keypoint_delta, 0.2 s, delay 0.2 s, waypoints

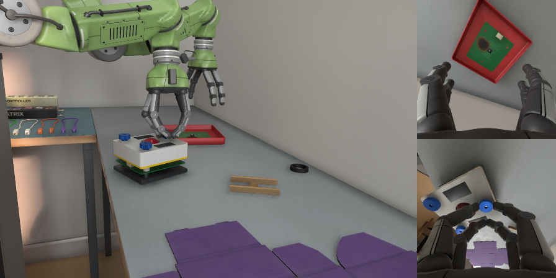R -81 179 714, 7 98 -19, 93 0 36, 21, tips 18 -19 146, 18 18 146, -18 5 146, -18 -7 146. L -16 144 1032, 0 100 0, -70 0 72, 126, tips 18 73 147, 18 -73 147, -18 -73 147, -18 73 147. Base. Camera 270, 1 26 97, 100 -4 0

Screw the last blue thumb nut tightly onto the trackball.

R499498500498501498506501503t500499500i500500500m500502500r500499500 L500500500502500501500499499t500500500i500500500m500500500r500500500 B500500500
